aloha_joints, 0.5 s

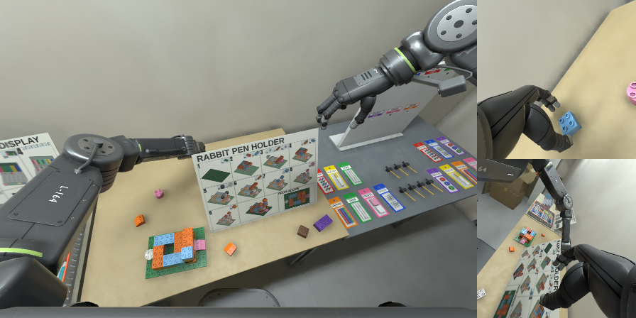R joints 95 66 -78 106 123 -79 -44, 449 -219 422, 0 0 -100, 6 100 0, 51, tips 13 8 105, 20 71 105, 6 71 105, -8 34 55, -18 33 50. L joints 74 19 -123 54 53 -27 73, 655 162 44, 0 0 -100, -100 3 0, 50, tips 12 -8 104, 19 -71 105, 5 -71 105, -8 -34 55, -18 -33 50. Torso joints 819. Base. Head 0 52. Camera 130 -1 702, 62 0 -79, 0 -100 0
[1.293, 0.336, -2.138, 0.940, 0.917, -0.463, 1.267, 0.63, 0.012, -0.008, 0.104, 0.019, -0.071, 0.105, 0.005, -0.071, 0.105, -0.008, -0.034, 0.055, -0.018, -0.033, 0.050, 1.657, 1.146, -1.355, 1.844, 2.139, -1.373, -0.773, 0.64, 0.013, 0.008, 0.105, 0.020, 0.071, 0.105, 0.006, 0.071, 0.105, -0.008, 0.034, 0.055, -0.018, 0.033, 0.050, 0.819, 0.000, 0.000, 0.000, 0.000, 0.900]

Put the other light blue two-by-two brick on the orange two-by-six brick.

[1.219, 0.266, -2.136, 0.782, 0.985, -0.409, 1.180, 0.15, 0.014, -0.038, 0.099, 0.019, -0.052, 0.103, 0.005, -0.053, 0.102, -0.008, -0.034, 0.053, -0.018, -0.033, 0.048, 1.656, 1.143, -1.356, 1.839, 2.138, -1.374, -0.775, 0.64, 0.013, 0.008, 0.105, 0.020, 0.072, 0.105, 0.006, 0.071, 0.105, -0.008, 0.034, 0.056, -0.018, 0.033, 0.049, 0.819, 0.000, 0.000, 0.000, 0.003, 0.903]
